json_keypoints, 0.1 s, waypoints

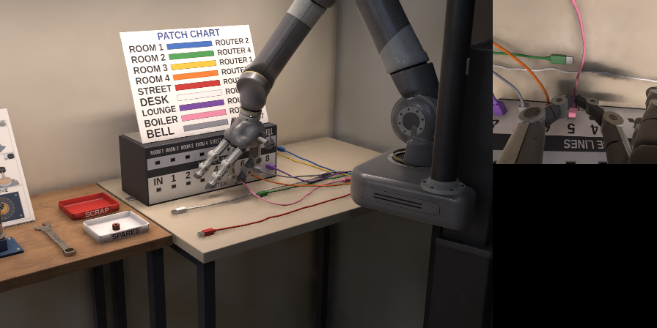R 557 69 52, 21 0 -98, 20 98 4, 0, tips 0 -13 177, 30 122 159, 0 9 179, -30 121 160. Base. Camera -509 1372 604, 60 -75 -29, -78 -62 0
{"arm": {"points": [531.5, 69.7, 169.1, 555.3, 59.5, 51.5, 559.2, 79.1, 52.3], "thumb": [0.0, -13.4, 176.6], "index": [30.3, 122.3, 158.8], "middle": [0.0, 9.1, 179.0], "ring": [-30.3, 121.2, 159.8]}, "base": [0.0, 0.0, 0.000]}

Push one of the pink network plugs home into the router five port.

{"arm": {"points": [536.1, 68.5, 169.2, 560.1, 58.1, 51.7, 564.1, 78.2, 52.5], "thumb": [0.0, 21.5, 155.4], "index": [30.3, 116.2, 163.4], "middle": [0.0, -41.0, 142.4], "ring": [-30.3, 115.0, 164.9]}, "base": [-0.3, 0.0, 0.000]}
